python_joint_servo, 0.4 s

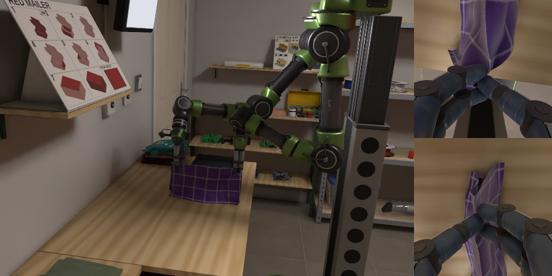R joints -23 34 63 38 -83 109, 619 75 150, 0 0 -100, 7 -100 0, 0, tips 0 -8 145, 12 4 146, -12 3 146. L joints -17 -12 123 37 -93 119, 364 66 149, 0 0 -100, 8 -100 0, 0, tips 0 4 145, 12 -6 147, -12 -1 145. Torso joints 698. Base. Camera 248 1551 678, 16 -95 -27, -98 -18 4
right.servo_j([-0.395, 0.597, 1.093, 0.657, -1.457, 1.898])
right.gripper.move(0.000)
right.move_thumb(0.000, -0.008, 0.145)
right.move_index(0.012, 0.004, 0.146)
right.move_middle(-0.012, 0.003, 0.146)
left.servo_j([-0.298, -0.218, 2.155, 0.641, -1.625, 2.084])
left.gripper.move(0.000)
left.move_thumb(0.000, 0.004, 0.145)
left.move_index(0.012, -0.006, 0.147)
left.move_middle(-0.012, -0.001, 0.145)
torso.move(0.698)
base.move(0.000, 0.000, 0.000)

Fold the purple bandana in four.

right.servo_j([-0.424, 0.665, 1.053, 0.640, -1.444, 1.969])
right.move_thumb(0.000, 0.014, 0.133)
right.move_index(0.012, -0.012, 0.138)
right.move_middle(-0.012, -0.013, 0.138)
left.servo_j([-0.197, -0.175, 2.199, 0.690, -1.767, 2.046])
left.move_thumb(0.000, -0.017, 0.132)
left.move_index(0.012, 0.013, 0.137)
left.move_middle(-0.012, 0.012, 0.137)
